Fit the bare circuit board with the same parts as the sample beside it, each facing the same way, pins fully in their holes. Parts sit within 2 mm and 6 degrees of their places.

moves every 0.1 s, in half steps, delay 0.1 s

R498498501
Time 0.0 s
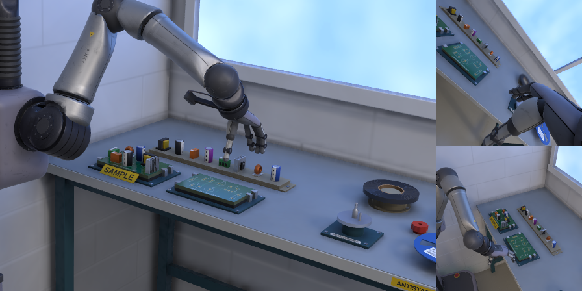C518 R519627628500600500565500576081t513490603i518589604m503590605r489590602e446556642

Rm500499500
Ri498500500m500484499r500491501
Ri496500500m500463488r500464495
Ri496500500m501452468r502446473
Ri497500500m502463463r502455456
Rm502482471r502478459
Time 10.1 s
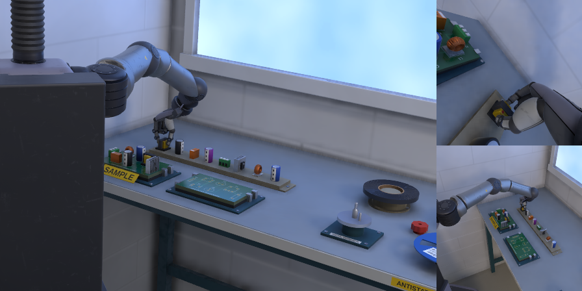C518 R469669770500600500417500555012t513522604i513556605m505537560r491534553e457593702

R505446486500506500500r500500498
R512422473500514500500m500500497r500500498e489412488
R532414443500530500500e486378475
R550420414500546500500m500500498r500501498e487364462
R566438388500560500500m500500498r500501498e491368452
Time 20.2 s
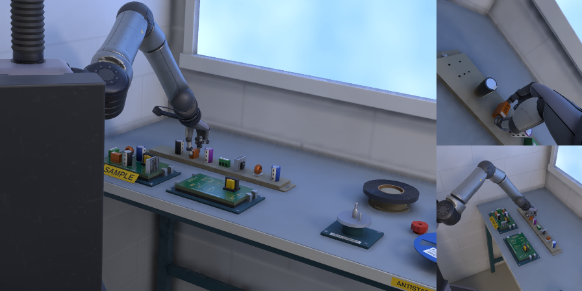C518 R493670755500600500555500584015t513520605i513558606m506537562r491534555e452569697

Rt500506498i501493498m500500499r500500499
Rt501511497i502489497m500500497r500500497
R499496498t501512497
R499488498i501489497m500500497
R498476494501504502500m500500497r500500498
R500458477501516502500r500500498
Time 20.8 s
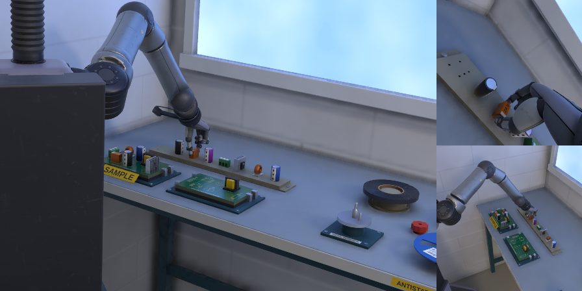C518 R493669755500600500555500584014t513520604i513557605m506537559r491534552e453568696

R499444456500530500500m500500497r500500498
R502444426500552500500
R501450402500568500500m500500497r500501498
R503462385500582500500
R504472376500588500500
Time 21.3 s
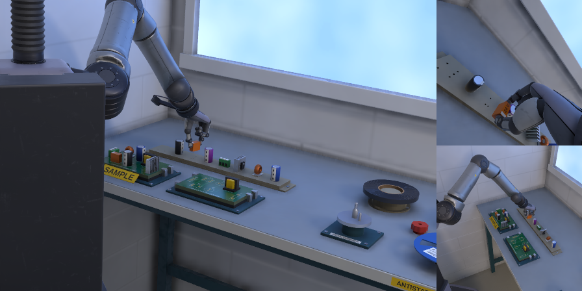C518 R493661745499600500573500569014t513520604i512557605m506537556r491534550e444560693

R505480374500590500500m500501498r500501498
R505484374500590500500
R505488374499590498500e458490484
R504492372499592498500e473492488
R505498374499592498500e485494494
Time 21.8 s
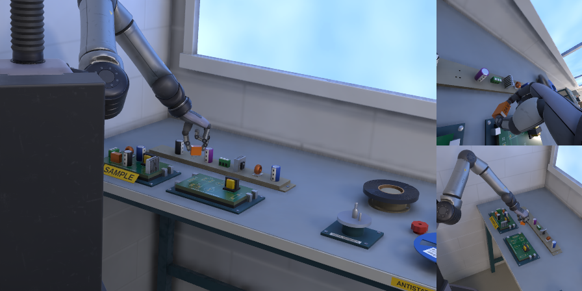C518 R495656719499600501600500509014t513520604i512557605m506538553r491536547e428557689

R505506374500590500500e497500500
R504518382498584501500
R503528398498572501500
R500536427498552501500
R499540456500532500500
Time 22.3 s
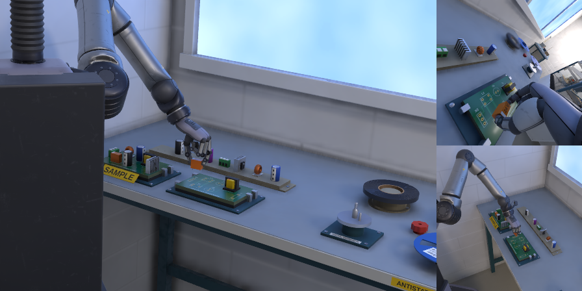C518 R496659696500600501589501454014t513520604i512557605m506538553r491536547e429558690

R499534478
R498524491
hold
hold
hold
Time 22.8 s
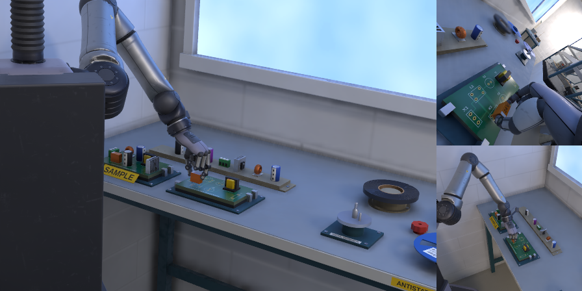C518 R496665692500600501584500445014t513520604i512557605m506538553r491536547e431562693

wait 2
R498502497500498500500
R499504496
R499506496
R498506497500498500500
R499510498
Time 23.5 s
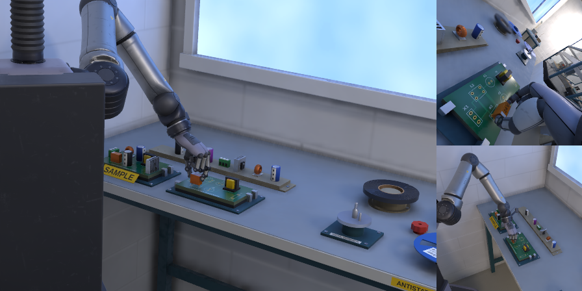C518 R496666692500600501584501446014t513520604i512557605m506538553r491536547e431563693

R499512498
hold
hold
hold
hold
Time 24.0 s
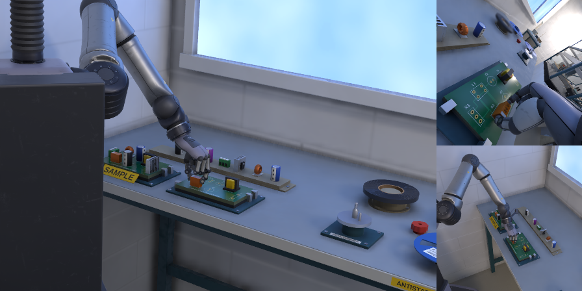C518 R496667692500600501584501446014t513520604i512557605m506538553r491536547e431564694

hold
R499502498t500506499i501494499
R499504498t500501500i500500501
Rt500499500i500502500
Rt500497500i500503500
Rt500496500i500503499
Rt500495500i500505500m500499502r500499502
